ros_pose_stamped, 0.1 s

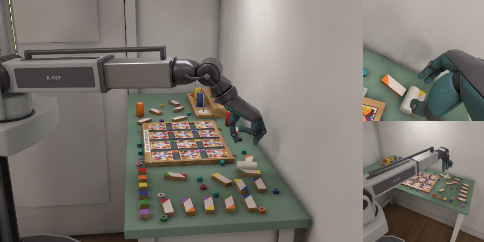R 813 -19 95, 0 0 -100, 100 4 0, 40, tips 15 20 122, 24 75 123, 6 75 123, -9 31 78, -18 32 70. Base. Camera 814 -1173 557, -16 93 -34, 99 17 0
pose: {position: {x: 0.8125, y: -0.0186, z: 0.0953}, orientation: {x: -0.694, y: -0.720, z: 0.002, w: 0.002}}
gripper: {position: 0.0398}
thumb: {thumb_x: 0.0149, thumb_y: 0.0205, thumb_z: 0.1221}
index: {index_x: 0.0238, index_y: 0.0753, index_z: 0.1233}
middle: {middle_x: 0.0063, middle_y: 0.0752, middle_z: 0.1228}
ring: {ring_x: -0.0086, ring_y: 0.0312, ring_z: 0.0783}
little: {little_x: -0.0183, little_y: 0.0320, little_z: 0.0704}
base: {forward: 0.0000, left: 0.0000, turn_left: 0.000}

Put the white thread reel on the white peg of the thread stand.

pose: {position: {x: 0.8170, y: -0.0347, z: 0.0693}, orientation: {x: -0.697, y: -0.717, z: 0.002, w: 0.001}}
gripper: {position: 0.0595}
thumb: {thumb_x: 0.0149, thumb_y: 0.0085, thumb_z: 0.1221}
index: {index_x: 0.0238, index_y: 0.0863, index_z: 0.1233}
middle: {middle_x: 0.0063, middle_y: 0.0862, middle_z: 0.1228}
ring: {ring_x: -0.0090, ring_y: 0.0310, ring_z: 0.0779}
little: {little_x: -0.0180, little_y: 0.0323, little_z: 0.0711}
base: {forward: -0.0001, left: 0.0000, turn_left: 0.000}
